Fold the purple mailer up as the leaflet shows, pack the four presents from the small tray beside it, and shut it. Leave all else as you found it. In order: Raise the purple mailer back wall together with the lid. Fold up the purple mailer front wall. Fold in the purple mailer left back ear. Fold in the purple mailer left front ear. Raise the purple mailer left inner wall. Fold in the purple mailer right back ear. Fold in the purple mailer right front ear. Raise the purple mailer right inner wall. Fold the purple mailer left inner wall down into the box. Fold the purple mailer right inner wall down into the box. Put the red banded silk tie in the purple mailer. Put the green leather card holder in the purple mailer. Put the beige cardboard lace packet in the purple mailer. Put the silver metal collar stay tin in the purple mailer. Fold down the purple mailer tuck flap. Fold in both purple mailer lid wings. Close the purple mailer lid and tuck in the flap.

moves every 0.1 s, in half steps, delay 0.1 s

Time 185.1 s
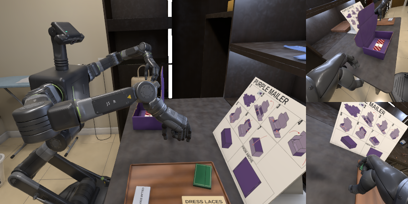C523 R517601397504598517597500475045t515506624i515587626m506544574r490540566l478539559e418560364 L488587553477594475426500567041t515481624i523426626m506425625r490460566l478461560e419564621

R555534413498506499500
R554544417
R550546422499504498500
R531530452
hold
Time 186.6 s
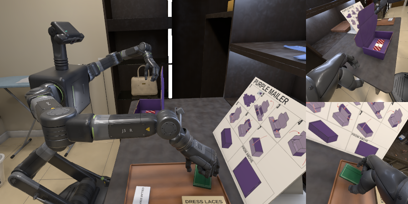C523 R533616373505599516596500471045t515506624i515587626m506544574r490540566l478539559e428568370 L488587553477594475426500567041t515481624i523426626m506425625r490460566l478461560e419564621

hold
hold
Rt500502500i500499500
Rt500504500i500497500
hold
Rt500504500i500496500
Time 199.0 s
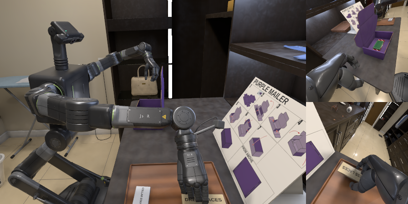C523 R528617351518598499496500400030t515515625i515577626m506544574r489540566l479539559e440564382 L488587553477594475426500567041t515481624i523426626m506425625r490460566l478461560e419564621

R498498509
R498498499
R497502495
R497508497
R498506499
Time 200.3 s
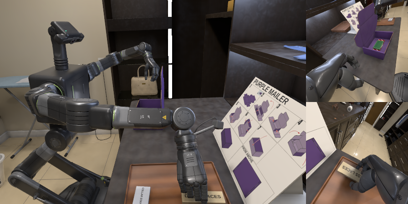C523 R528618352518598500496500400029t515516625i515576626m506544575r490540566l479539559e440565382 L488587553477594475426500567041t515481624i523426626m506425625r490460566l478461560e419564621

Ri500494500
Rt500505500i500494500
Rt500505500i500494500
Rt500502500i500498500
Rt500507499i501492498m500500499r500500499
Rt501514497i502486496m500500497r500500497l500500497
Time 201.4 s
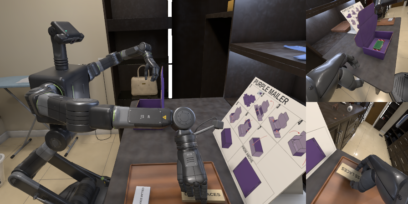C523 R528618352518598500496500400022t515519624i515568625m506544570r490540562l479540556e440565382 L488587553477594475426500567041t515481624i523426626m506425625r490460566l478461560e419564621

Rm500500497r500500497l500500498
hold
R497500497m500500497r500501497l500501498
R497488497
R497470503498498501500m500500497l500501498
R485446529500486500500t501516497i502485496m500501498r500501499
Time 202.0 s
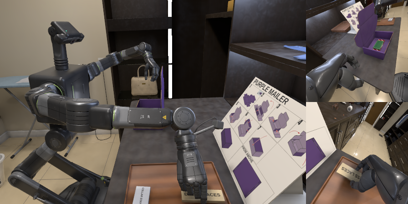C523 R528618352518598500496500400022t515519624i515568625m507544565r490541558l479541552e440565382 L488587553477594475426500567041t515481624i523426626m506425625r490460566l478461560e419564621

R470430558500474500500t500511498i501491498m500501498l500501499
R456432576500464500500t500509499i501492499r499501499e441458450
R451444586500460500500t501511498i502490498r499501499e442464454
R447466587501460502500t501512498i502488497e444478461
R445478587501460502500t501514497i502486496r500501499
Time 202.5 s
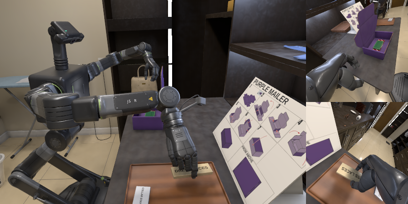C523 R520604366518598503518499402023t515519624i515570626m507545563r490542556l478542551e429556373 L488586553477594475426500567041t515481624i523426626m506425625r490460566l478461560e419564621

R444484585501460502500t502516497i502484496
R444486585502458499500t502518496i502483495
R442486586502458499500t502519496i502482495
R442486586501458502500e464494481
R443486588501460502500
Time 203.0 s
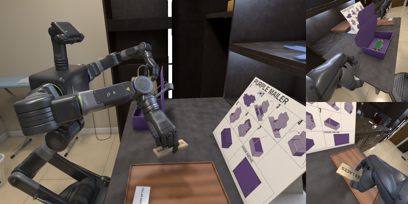C523 R507600388516598508551499414022t515520624i515569625m507545563r490543556l478542551e417556365 L488587553477594475426500567041t515481624i523426626m506425625r490460566l478461560e419564621

R445486587502460501500
R445488587502460501500
R444486585500458500500
R444486585500458500500
R444486585501458502500e494486502
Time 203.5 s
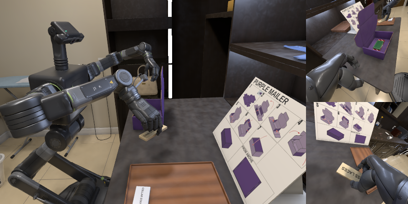C523 R492597410511599513578499437022t515520624i515569625m507545563r490543556l478542551e412555362 L488587553477594475426500567041t515481624i523426626m506425625r490460566l478461560e419564621

R448486591502460501500
R454488597502462501500
R472492605500466500500
R490496610500472500500e561470544
R508498614501478502500t500513498i502488497e576468558
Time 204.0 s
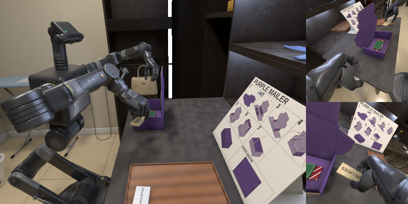C523 R481594434506599516594499467022t515520624i515569625m507545563r490543556l478542551e415551365 L488586553477594475426500567041t515481624i523426626m506425625r490460566l478461560e419564621

R518500613502482501500t500511498i502489498e579472570
R524502612502484499500t500508499i502492499e579480576
R524502612502486499500e574480582
R524500612502486499500i501491498e568484585
R520508606502486499500t501510499i501490498r500500501e562496583
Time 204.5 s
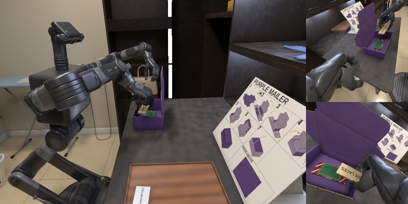C523 R485594463503599517598500482023t515519624i515569626m507545563r490543556l478542551e435544383 L488587553477594475426500567041t515481624i523426626m506425625r490460566l478461560e419564621

R516532581499488498500t501512498i501489497e549508566
R510558553499492498500t501514498i502487497
R506572521t501515497i502485496r500501499
R501574504t501517497i502484496
R497554497502500499500t501512498i501489498
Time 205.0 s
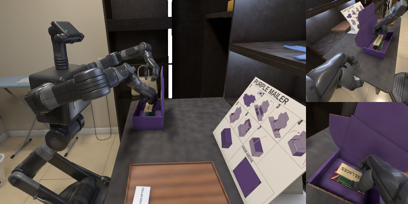C523 R489605482501599516600500491023t515519625i516569626m507545563r490543556l478542551e447547398 L488587553477594475426500567041t515481624i523426626m506425625r490460566l478461560e419564621

R498532499t501509498i501492498
R498512499
Rm500500501r500500501
Rt501509499
hold
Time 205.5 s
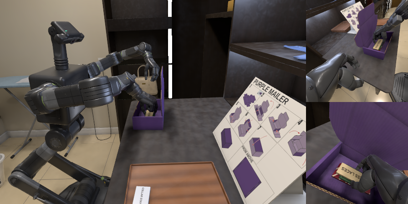C523 R489613482501599517600500491023t515519624i515569625m507545563r490543556l478542551e448552398 L488587553477594475426500567041t515481624i523426626m506425625r490460566l478461560e419564621

hold
hold
hold
R499498496
hold
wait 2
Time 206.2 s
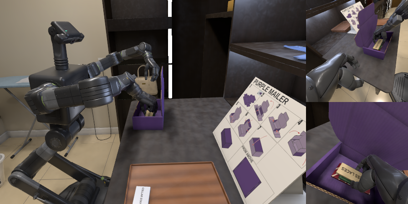C523 R489613481502599517600500491023t515519624i515569625m507545564r490543557l478542551e448552398 L488587553477594475426500567041t515481624i523426626m506425625r490460566l478461560e419564621

Rt500505499i500496499
Rt499500500i500499500
Rt500499500i500501500
Rt500498500i500502500
Rt500498500i500502500
Rt500497500i500503500
Rt500493500i500510500m500499504r500498503l500499503
Ri500510500m500500506r500499504
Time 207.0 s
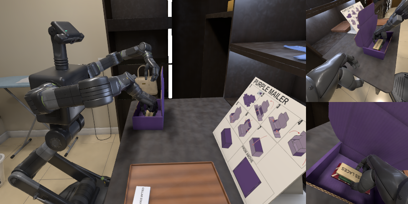C523 R489613481501599517600500491029t515515624i515573626m507545564r490543557l478542551e448552398 L488587553477594475426500567041t515481624i523426626m506425625r490460566l478461560e419564621

Rt500496500m500500506r500498506l501498506
Rm500500506r500500504l500499503
Rm500499505r500500503l500500503
Rr500500502l500500502
hold
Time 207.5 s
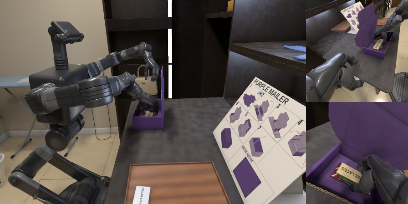C523 R489613481501599517600500491038t515510624i515582626m507544573r490542563l478540557e448552398 L488587553477594475426500567041t515481624i523426626m506425625r490460566l478461560e419564621

hold
R497484497t500501500r500499501l501500501
R497458495e491474496 Le499500498
R494432485r500499501e479460483
R489414468l500499501e467456470
R484420440r500500501e453466448
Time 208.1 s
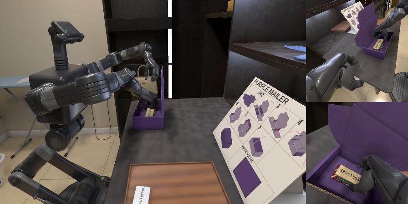C523 R489606480502598517600500491037t515511624i515582626m507543574r490540565l479540559e446548396 L489587553477594475426500567041t515481624i523426626m506425625r490460566l478461560e419564621

R479446415
R478472396
R478486388
R480494387e419524416
R484500388e415528421
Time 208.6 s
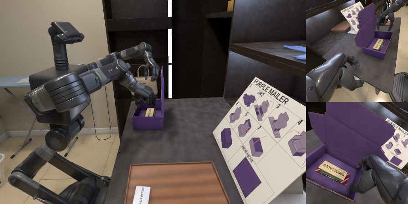C523 R485594459502598517600500491037t515511624i515582626m507543574r490540566l479539560e431547378 L488587553477594475426500567041t515481624i523426626m506425625r490460566l478461560e419564621

R491502389
R495508389
R499510388
R500512386
R498510387
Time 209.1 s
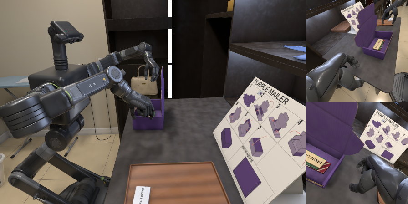C523 R483596431502598517600500491037t515511624i515582626m507543574r490540566l479539560e410556361 L488587553477594475426500567041t515481624i523426626m506425625r490460566l478461560e419564621

R498510387
R501510388
R501512388500502500500
R501512388
R499510390
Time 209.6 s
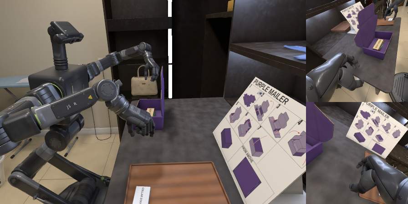C523 R483599403502598518600500491037t515511624i515582626m507543574r490540566l479539560e392565354 L488587553477594475426500567041t515481624i523426626m506425625r490460566l478461560e419564621

R499512388
R499514390
R500522392
R502530394
R501540396
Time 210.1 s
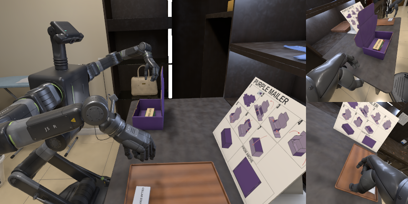C523 R483603375502598518600500490037t515511624i515582626m507543574r490540566l479539560e383569353 L488586553477594475426500567041t515481624i523426626m506425625r490460566l478461560e419564621

R502546398
R500538421
R500518461
R498502492
hold
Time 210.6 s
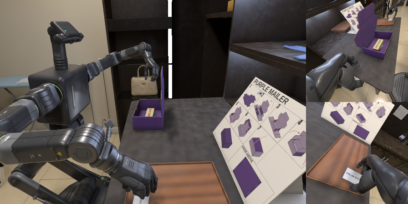C523 R484612353502598518600500490037t515511624i515582626m507543574r490540566l479539560e382571353 L488586552477594475426500567041t515481624i523426626m506425625r490460566l478461560e419564621

hold
hold
hold
R501498502
R501498504
hold
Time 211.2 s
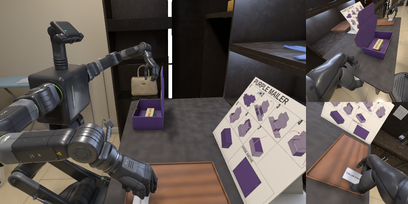C523 R484612354502598518600500490037t515511624i515582626m507543574r490540566l479539560e381571353 L488586553477594475426500567041t515481624i523426626m506425625r490460566l478461560e419564621

hold
hold
R499510502
R499520502
R498524501
R500518500
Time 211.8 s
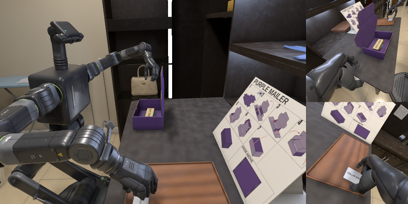C523 R484614354502598518600500490037t515511624i515582626m507543574r490540566l479539560e381571353 L488586553477594475426500567041t515481624i523426626m506425625r490460566l478461560e419564621

R500516500
R501512502
R499508502
hold
Rt501500500
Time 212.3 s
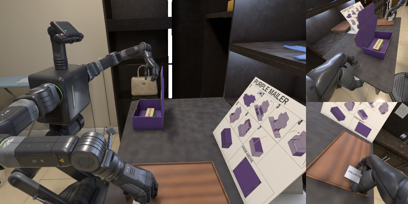C523 R484618354502598518600500490037t514511624i515582626m507543574r490540566l479539560e381571353 L488586553477594475426500567041t515481624i523426626m506425625r490460566l478461560e419564621

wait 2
Rt501505500i500495500
hold
Ri500495500
Rt500504500i500495500
Rt500504500i500495500
Rt500504500i500495500
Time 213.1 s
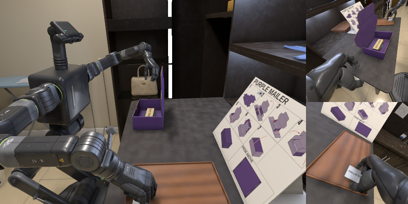C523 R484618354502598518600500490031t515514624i515577626m507543574r490540566l479539560e381571353 L488586553477594475426500567041t515481624i523426626m506425625r490460566l478461560e419564621

Rt500505500i500494500
Rt500505500i500494500
Rt500502500i500498500
Rt501508499i501492498m500500499r500500499l500501499
Rt501515497i502486496m500500497r500500497l501500497
Rt501519496i502482495
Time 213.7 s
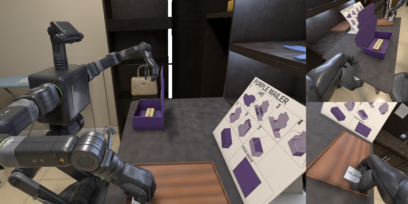C523 R484618354502598518600500490028t515515625i515572626m507543574r490540566l479539560e381571353 L488586553477594475426500567041t515481624i523426626m506425625r490460566l478461560e419564621

Rt501519497i502484496m500500497r500500497l501500497
Ri502484496m500500497r500500497l501500497
Rm500500497
Rm500500497r500500497l500500498
hold
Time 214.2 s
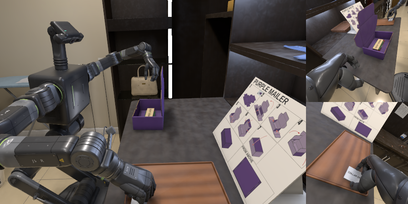C523 R484618354502598518600500490026t515516624i516570625m507544569r491540561l480539555e381571353 L488586553477594475426500567041t515481624i523426626m506425625r490460566l478461560e419564621

R500498500m500500497r499500497l500500498
R500486500
R501470504m500500497r500501498l500501498
R500446531t501514498i501489498m500501498
R498430563t501509499i500493499m500501498r500501499l500501499
R497430588m500501499r499501499l500501499
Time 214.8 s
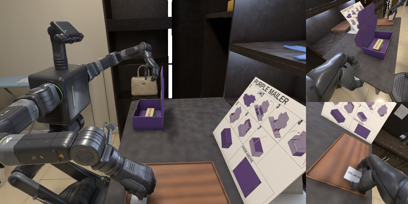C523 R484613356502598518600500490026t515516624i516571625m507544564r490541557l479540552e381571353 L488586552477594475426500567041t515481624i523426626m506425625r490460566l478461560e419564621

R495444599t501511499i501490498
R493462605t501512498i502488497r500502499l500501500
R492474610t501514498i502486497l500501500
R491482612t501516497i502485496
R489482615t501518497i502484496
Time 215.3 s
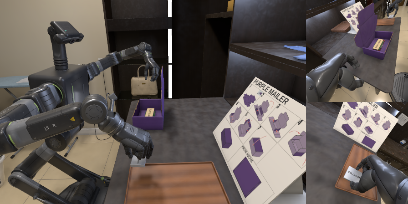C523 R483601380502598517599500490027t515516624i515571625m507545563r490542556l478541551e383570353 L488586553477594475426500567041t515481624i523426626m506425625r490460566l478461560e419564621

R489482615t501519497i502483496e540482504
R491482612500498500500e550478507
R491482612e557476512
R491484612e566476515
R493482612e571470524
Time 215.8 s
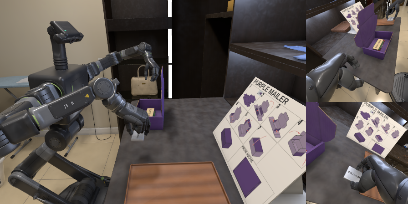C523 R480597409502599517600500491026t515517624i515571625m507545563r490543556l478542551e394565354 L488587553477594475426500567041t515481624i523426626m506425625r490460566l478461560e419563621

R495484611e578466529
R502488613
R508492614
R514498614t501515497i502485496
R519500609t501513498i501487497e595472570
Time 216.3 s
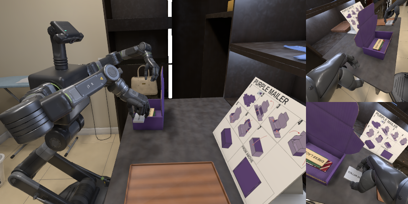C523 R480594438502599517600500491026t515517624i515571625m507545563r490543556l478542551e415557363 L488586553477594475426500567041t515481624i523426626m506425625r490460566l478461560e419563621

R521502608t501512499i501488498e589468576
R523500610t501508499i501492499
R521500610
R521506608
R517522593t500509499e561498581
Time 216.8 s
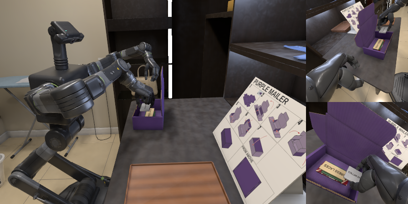C523 R486594466501599517600500491027t515516625i515572626m507545563r490543556l478542551e438551383 L488587553477594475426500567041t515481624i523426626m506425625r490460566l478461560e419564621

R515542571e544510565
R508560539i501491498e529522538
R501564512
R498552499t501511499i501489498
R497532497t501509499i501492499
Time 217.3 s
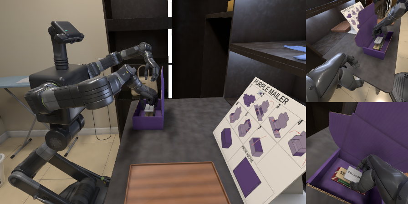C523 R489606482501599517600500491027t515516624i515571625m507545563r490543556l478542551e448554397 L488587553477594475426500567041t515481624i523426626m506425625r490460566l478461560e419563621

hold
R498502499
Ri501491498
hold
hold
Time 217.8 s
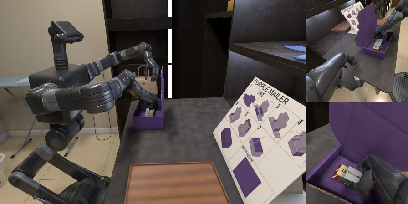C523 R489610482502599517600500491027t515516625i515572626m507545563r490543556l478542551e449557397 L488587553477594475426500567041t515481624i523426626m506425625r490460566l478461560e419564621

hold
R497498497
R497498495
hold
hold
hold
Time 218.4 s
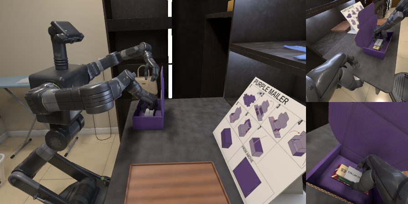C523 R489610481502599517600500491027t515516625i515572625m507545563r490543556l478542551e449557397 L488587553477594475426500567041t515481624i523426626m506425625r490460566l478461560e419564621

Rt500507499i501494499
Rt500502500i500498500
Rt500499500i500501500
Rt500499500i500501500
Rt500498500i500502500
Rt500498500i500502500
Rt500495500i500507500m500500502r500499501l500499501
Rt500496500i500507500m500499506r500498504l500500503
Rt500499500l500499504
Rt500501500m500500506r500499507l501497504
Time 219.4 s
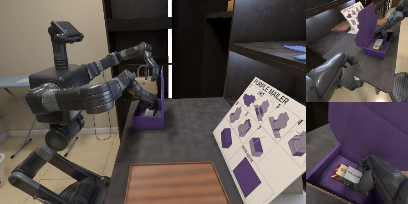C523 R489610481502599517600500491036t515511625i515579626m507544565r490542558l478541552e449557397 L488587553477594475426500567041t515481624i523426626m506425625r490460566l478461560e419564621

Rm500500506l501498504
Rt500501500r500500504l501499504
R498494499r500500502
R497474497r500500502
R495448491l500500501
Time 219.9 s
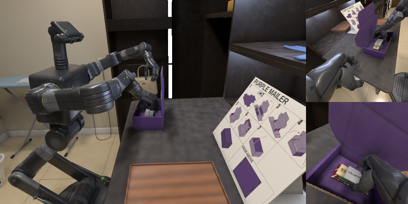C523 R489610481502599517600500491036t515512625i515581626m507544574r490541565l479539559e449557397 L488587553477594475426500567041t515481624i523426626m506425625r490460566l478461560e419564621

R490428472504498499500
R482422449510494499500e454474438
R475438424519490501500
R473458406527484501500
R471478398533482501500
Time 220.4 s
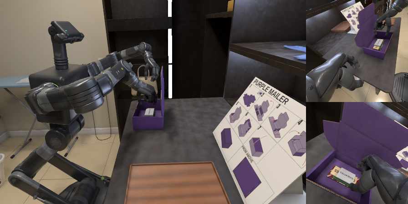C523 R486595473501597524600500494036t515512625i515581626m507544574r490541566l479539559e440552385 L488587553477594475426500567041t515481624i523426626m506425625r490460566l478461560e419563621

R471482398533482501500
R472482402533482501500
R474482410531484500500
R482488441521490501500
R491494475
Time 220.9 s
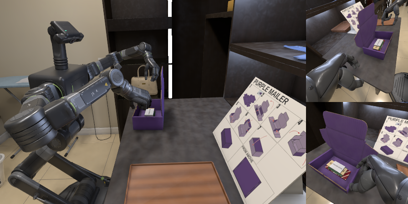C523 R479590449495587550600500510036t515512625i515581626m507544574r490541566l479539559e411565360 L488587553477594475426500567041t515481624i523426626m506425625r490460566l478461560e419563621

R499498498502498499500
hold
hold
hold
hold
R498498501
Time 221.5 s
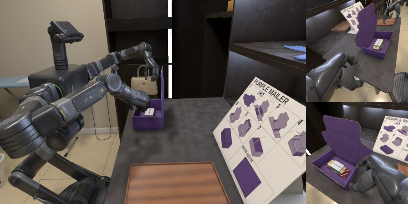C523 R479589446494585553599499512036t515512625i515581626m507544574r490541566l479539559e407566358 L488587553477594475426500567041t515481624i523426626m506425625r490460566l478461560e419563621

R499500502
hold
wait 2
B499500500
B490500500
B475500501
